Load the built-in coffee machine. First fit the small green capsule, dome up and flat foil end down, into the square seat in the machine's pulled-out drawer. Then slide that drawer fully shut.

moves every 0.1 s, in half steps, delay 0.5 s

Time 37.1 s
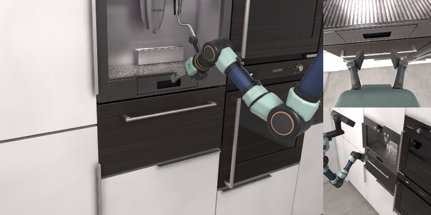C518 R520581584460556573588500548070e590589496

done
